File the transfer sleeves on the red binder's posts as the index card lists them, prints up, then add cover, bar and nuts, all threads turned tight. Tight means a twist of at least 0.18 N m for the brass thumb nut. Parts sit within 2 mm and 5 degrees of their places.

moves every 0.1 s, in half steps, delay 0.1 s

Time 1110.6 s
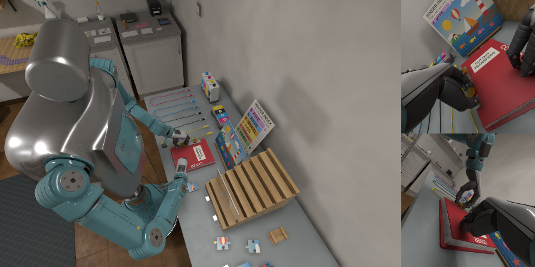C554 R476748377507586551511449585000t515548622i524552626m507552626e457681273 L471746409500600499409500459029t518475624i523431626m506431625e392695447

Li500499500
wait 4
L501502503
hold
hold
hold
L499500502t499494500i500506500m500506500
L497500503i500511500m500511500
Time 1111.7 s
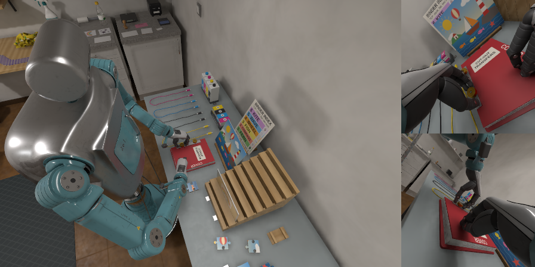C554 R476748377507586551511449585000t515548622i524552626m507552626e457681273 L471746409500600500409500459030t515476625i524431626m506431625e392695447

L497502503501502498500t500494500i500506500m500505500
L497502501500504500500t500494500i500500499m500505500
L498502499m500500499
L500502500500498500500t500495498i499509498m500505498
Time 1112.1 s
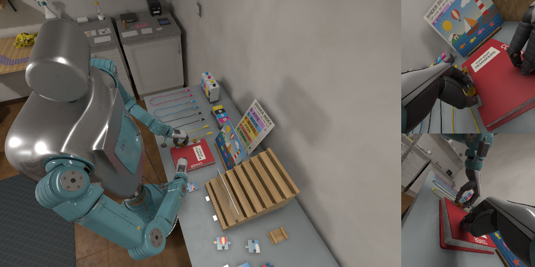C554 R476748377507586551511449585000t515548622i524552626m507552626e457681273 L471746409500600500408500461020t515470625i524432626m506437626e392694448

L500502500t501485494i498516496m500510495
L500502500500502500500t503476490i497519495m499515494
L498502499499516502500t503473489i497519494m499514494
L498500499499528502500t505472489i497519494m499514494
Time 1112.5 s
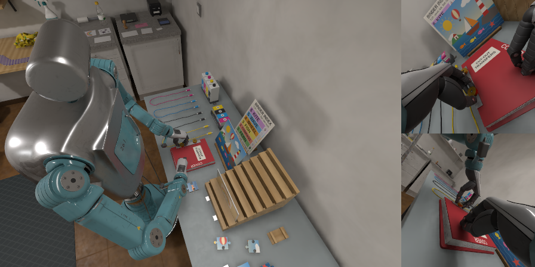C554 R476748377507586551511449585000t515548622i524552626m507552626e457681273 L471746409500600500407500464015t514468624i525435626m505441624e392694449

L499500497500534500500m500512494
L500502496500538500500i496521493m500509496
L500502496499538502500t503476490i496519494m501506497
L501502494499538502500t501478491i496518494m501504498e519472546
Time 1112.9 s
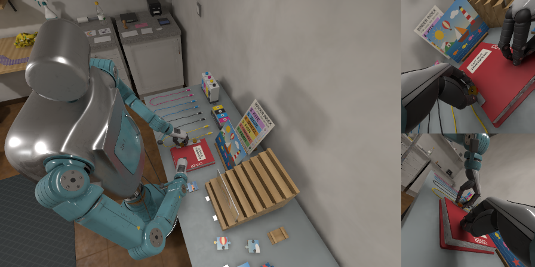C554 R476748377507586551511449585000t515548622i524552626m507552626e457681273 L471746410501600501401501488013t517467624i525434626m505445623e393689457

L501502494499540502500t500480493i497517495m501503499
L500502491497540501500t499482493i497516495m500501499
L500502491497538501500t498483494
L500502491499534502500t497485495i498515496m500500499
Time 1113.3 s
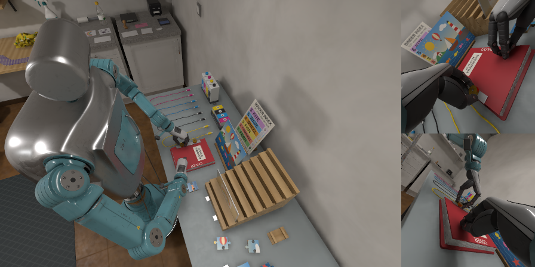C554 R476748376507586550511449585000t515548622i524552626m507552626e457681273 L471746410501600501401501514014t518468624i524434626m506444623e397683466

L498502490499524502500
L497502492497514501500t497483494
Lt497482494i498516495m500502500
Li498517495
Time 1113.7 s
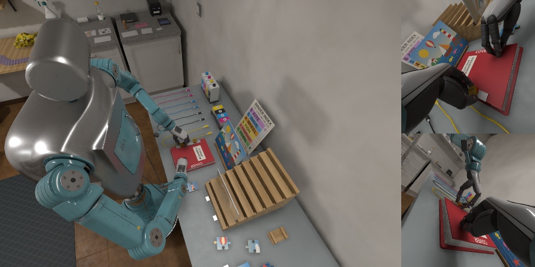C554 R476748376507586551511449585000t515548622i524552626m507552626e457681273 L471746410501600500403501524014t517468624i524433627m506443623e399681468

L498502490499504502500t497481493i498520493
hold
Lt502484494i498516495
Lt502492498i498508498
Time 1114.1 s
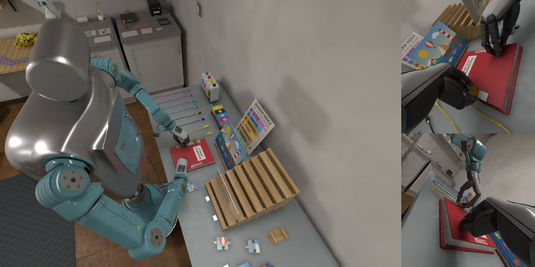C554 R476748376507586551511449585000t515548622i524552626m507552626e457681273 L472746410501600501403501525011t512465623i525434626m506445624e399681468

Lt501501500i499499500m500499500
Lt501502500i500499500m500498500
Lt501502500i500499500m500498500
Lt501502500i500499500m500497500
Lt501503500i500498499m500497500
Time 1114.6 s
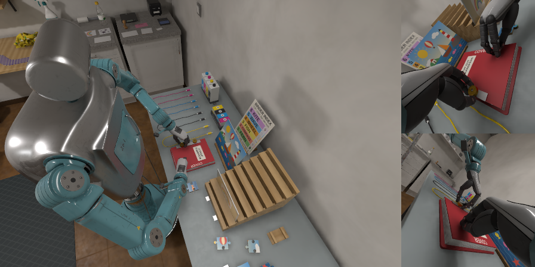C554 R476748376507586551511449585000t515548622i524552626m507552626e457681273 L471746410501600501403500525016t512468623i524431627m505443623e399681468

Lt501508501i500495499m500487501
Lt502507501m501484502
Li500499500m502485502
Lt502503501i500502500m501494501
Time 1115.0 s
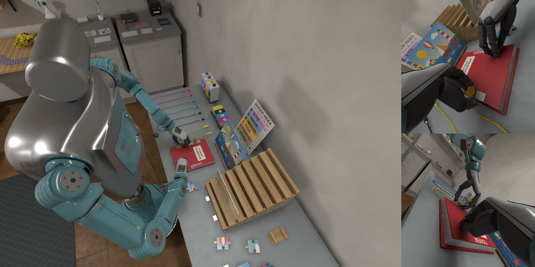C554 R476748376507586551511449585000t515548622i524552626m507552626e457681273 L471746409500600500403500526033t514475624i524427626m506428625e399681468

Lm501500501
L502500501500480500500m500502500
L502500501499444502500m500503500
L500502500499416502500
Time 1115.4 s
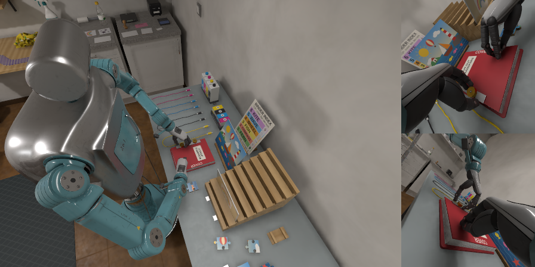C554 R476748377507586551511449585000t515548622i524552626m507552626e457681273 L471746409500600500400500508033t515477625i524429626m507428625e396685463

L500502500500406500500e470564396
L499500502503426499500
L501500503503462499500
hold
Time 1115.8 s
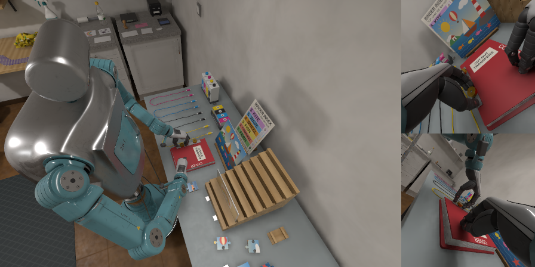C554 R476748377507586551511449585000t515548622i524552626m507552626e457681273 L471746409500600500408500460033t515477625i524429626m507429625e392695447

L502502501500500500500
hold
hold
L500502500t500496500i500504500m500503500
L498502499t500491500i500510500m500508500
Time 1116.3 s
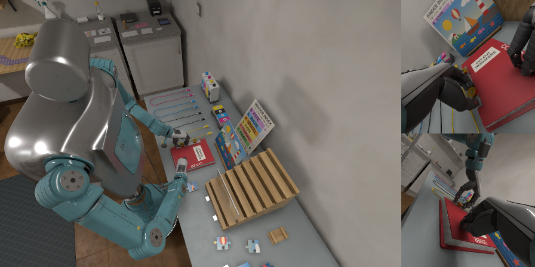C554 R476748377507586551511449585000t515548622i524552626m507552626e457681273 L471746409500600500408500460032t515477625i524429626m507430625e392695447

L498502499500502500500t500494500i500506500m500511500
Lt500494500i499501500m500505500
Lt500499499i499504499m500501499
L499502497499498502500t501487496i498510497m499505497
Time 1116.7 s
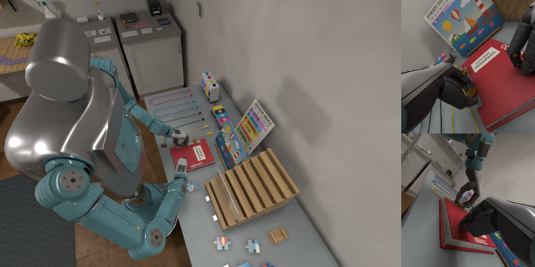C554 R476748377507586551511449585000t515548622i524552626m507552626e457681273 L471746409500600500408500461021t515471625i524433626m507436626e392694447

Lt502477492i498516496m499511495
L498502499500504500500t504469487i497520493m499516493
L498502499500516500500
L498502499500528500500i497520493
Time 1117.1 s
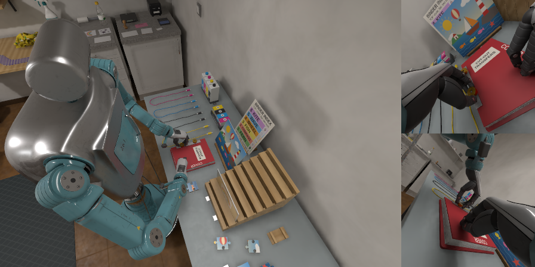C554 R476748377507586551511449585000t515548622i524552626m507552626e457681273 L471746409500600500408500462016t515468624i525435626m506439625e392694449

L501502498499536502500t503471488m500512495
L501502498499538502500t502472488i496519493m500511495
L500502496499538502500t500474489i496517494m500509496
L500502496499538502500t498475490m500508496
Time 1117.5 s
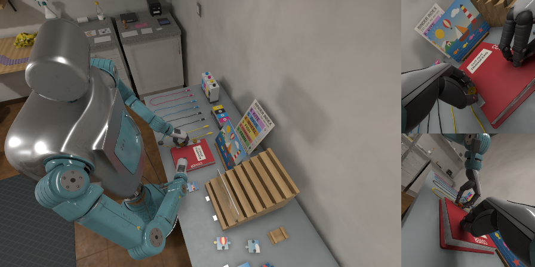C554 R476748377507586551511449585000t515548622i524552626m507552626e457681273 L471746409500600500401500485016t519468624i524435626m506440624e394689457

L500502496499538502500t497476491i498517495
L500502496500540500500t496477491m500508497
L500502496498538499500t495477491i498516495m500507497
L499502493497534501500m500505498
